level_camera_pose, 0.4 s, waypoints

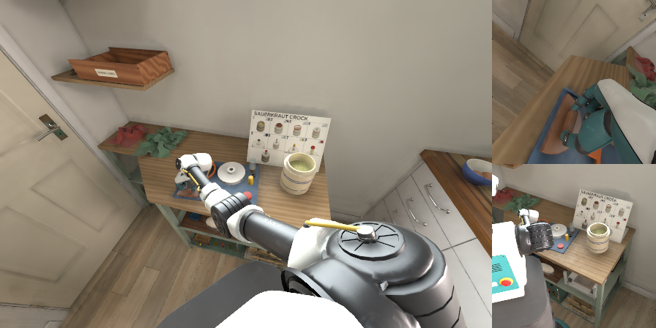R -288 690 481, 0 100 0, -99 0 14, 21, tips 15 22 124, 15 71 125, 6 44 67, -9 40 59, -21 40 54. Base. Head -32 46. Camera 1535, 0 72 69, 100 0 0
R428673370500600500401500514021t500500500i500500500m500500500r500500500l500500500 B500500500 E500500

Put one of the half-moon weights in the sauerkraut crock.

R430666371500600500401500513006t501518496i502482496m500500497r500501497l500501498
